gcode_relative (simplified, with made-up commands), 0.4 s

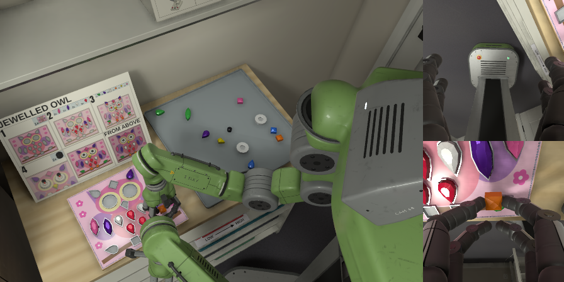R 430 -188 56, -13 15 -98, -79 -61 1, 18, tips 18 -16 146, 18 17 147, -18 10 145, -18 -10 145. L 389 6 135, 0 0 -100, 0 -100 0, 126, tips 18 74 147, 18 -74 147, -18 -74 147, -18 74 147. Base. Camera 291 284 1224, 2 -54 -84, -99 -11 5

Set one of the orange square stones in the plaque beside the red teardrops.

T1 G91 G1 X19.3 Y53.6 Z-3.4 A-0.1 B0.3 C1.8 S2.6
T2 G91 G1 X0.1 Y0.4 Z0.0
